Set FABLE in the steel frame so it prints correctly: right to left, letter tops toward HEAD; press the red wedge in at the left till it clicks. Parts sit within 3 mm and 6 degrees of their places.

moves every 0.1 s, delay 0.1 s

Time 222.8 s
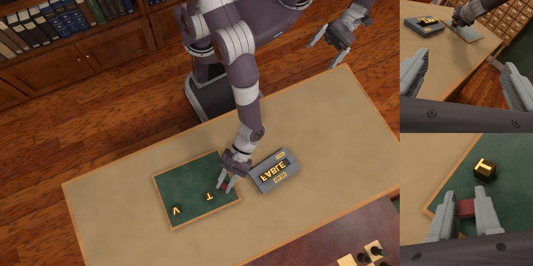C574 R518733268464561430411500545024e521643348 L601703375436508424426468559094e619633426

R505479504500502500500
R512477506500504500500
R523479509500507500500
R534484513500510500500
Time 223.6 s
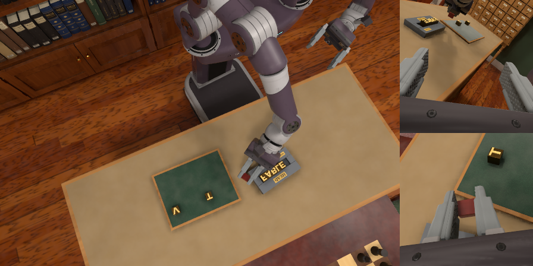C574 R535721275453561436419500559024e534637351 L601703375436508424426468559094e619633426

R550502521501514499500
R548505521501513500500
R546508520500513500500
R541510517500511499500
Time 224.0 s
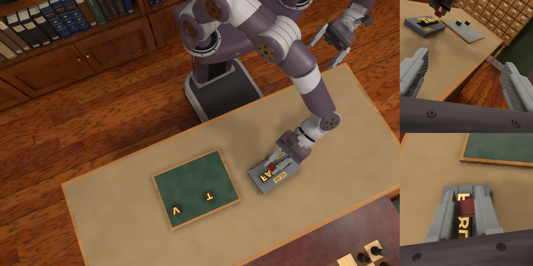C574 R558721285440561448435500576024e549645351 L601703375436508423426468559094e619633426

R533509513500509499500
R521506509500506499500
R508503505
hold
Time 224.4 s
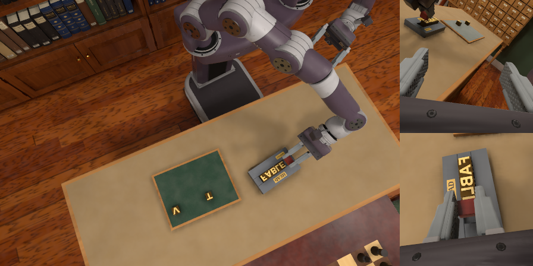C574 R572725291434561457445500584024e560657350 L601703375436508423426468559094e619633426

hold
hold
hold
R499502500
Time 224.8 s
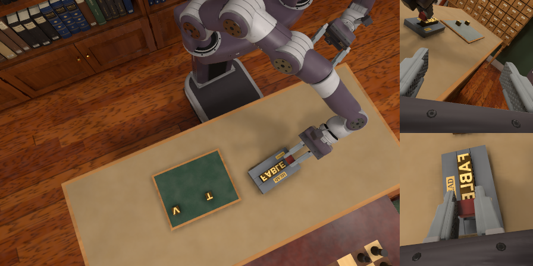C574 R573725291434562457446500584024e560657351 L601703375436507424426468559094e619633426

R498505500
R497509500
R497511500
R498512500
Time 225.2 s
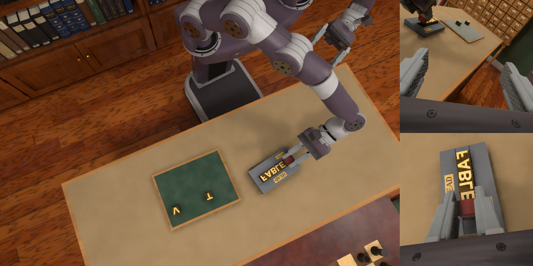C574 R572728291434561457446500584024e560659350 L601703375436507424426468559094e619633426

R499510500
R499508500
R500506500
R499505501
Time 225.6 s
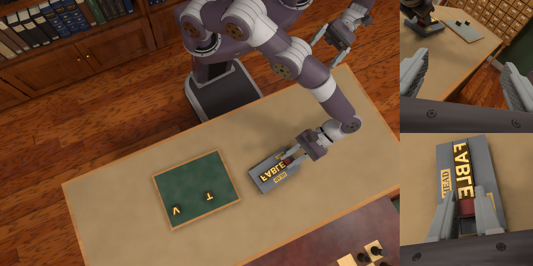C574 R572732291434561457446500584024e561662350 L601703375436507424426468559094e619633426

R499504501
R500504501
R500503501
hold
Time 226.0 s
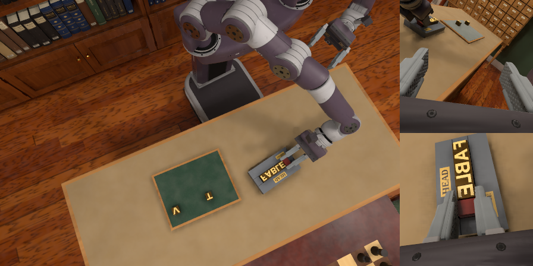C574 R572734291433561457446500584024e561664350 L601703375436508424426468559094e619633426

R499503501
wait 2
R499501501
R500500501500501499514
R500500501500501499510
R499499501500500499500
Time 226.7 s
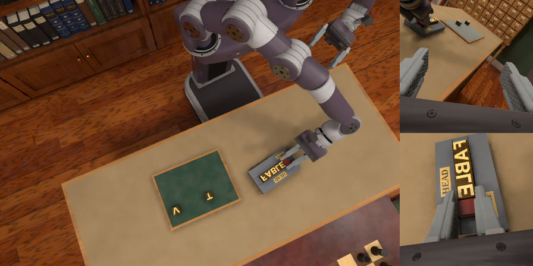C574 R572734291433561457446500584036e561664350 L601703375436508424426468559094e619633426

hold
R499498500
R499494500
R499490500
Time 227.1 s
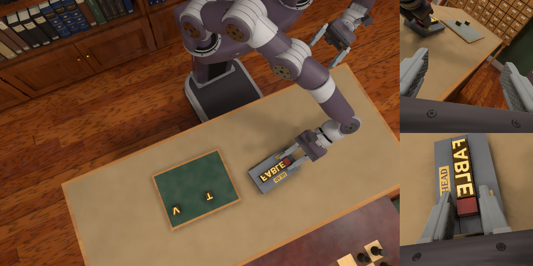C574 R572734291434561457446500584034e561663350 L601703375436507424426468559094e619633426

R499484501500500500506
R500479502500500500514
R503472503
R505467505500500500519
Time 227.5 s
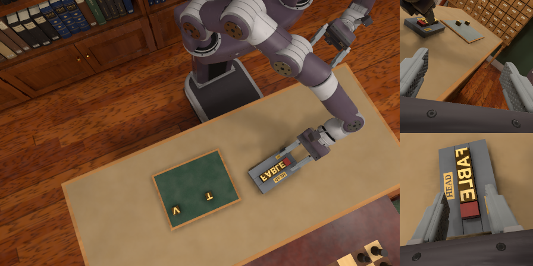C574 R572728291434562457446500584048e561659350 L601703375436507424426468559094e619633426

R508463507
R510461508500501500517
R510461508
R509463507500500500510
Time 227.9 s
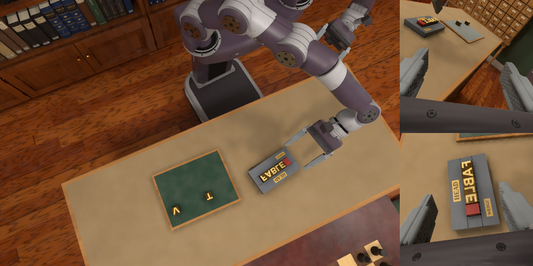C574 R576713293434562457446500584084e561651353 L601703375436507424426468559094e619633426

R507469506
R506476505
R503487503
R500495501
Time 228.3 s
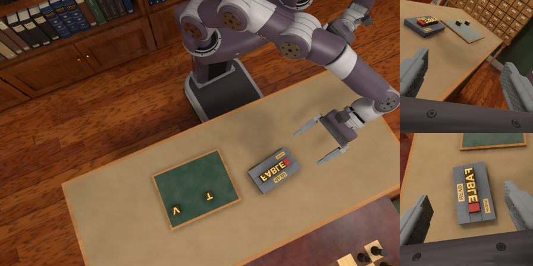C574 R580701296434562457446500584094e561645355 L601703375436507424426468559094e619633426

hold
hold
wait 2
R498500500
hold
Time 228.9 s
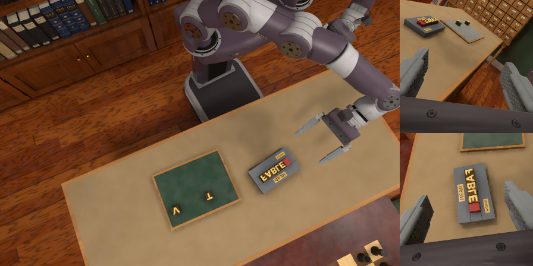C574 R580699296434562457446500584094e561645355 L601703375436507424426468559094e619633426

hold
hold
hold
hold
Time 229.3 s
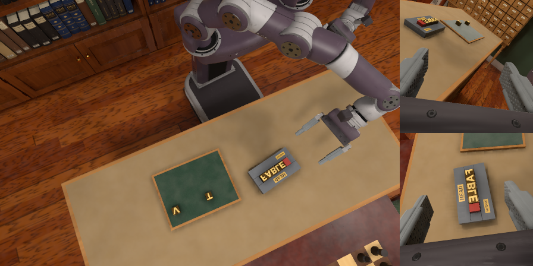C574 R580699296434562457446500584094e561645355 L601703375436507424426468559094e619633426

hold
hold
hold
hold
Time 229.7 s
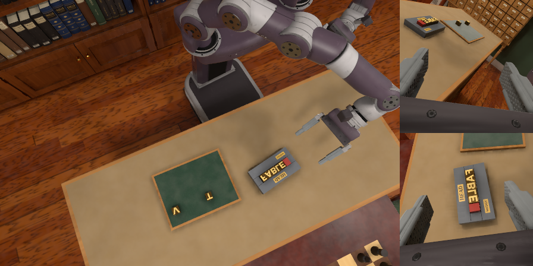C574 R580699296434562457446500584094e561645355 L601703375436507424426468559094e619633426

done
